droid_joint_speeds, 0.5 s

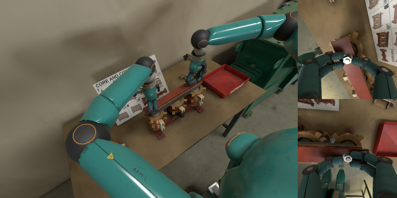R joints 108 56 -80 94 100 -88 145, 511 -138 225, 1 -2 -100, 11 -99 2, 13, tips 0 -17 130, 12 14 131, -12 12 130. L joints 113 54 -87 91 105 -85 -145, 513 124 224, -1 2 -100, 91 -42 -2, 16, tips 0 18 130, 12 -16 132, -12 -14 132. Torso joints 450. Base. Camera 153 271 755, 60 -22 -77, -52 -84 -16

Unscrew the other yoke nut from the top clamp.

[-0.07, 0.00, 0.11, 0.00, -0.05, -0.05, -1.53, 0.93, 0.000, 0.003, -0.001, 0.000, 0.000, 0.000, 0.000, -0.008, 0.000, 0.10, 0.01, -0.13, 0.01, 0.07, 0.09, 1.50, 0.99, 0.000, -0.008, -0.006, 0.000, 0.009, -0.005, 0.000, 0.005, -0.005, -0.001, 0.000, 0.000, 0.000]
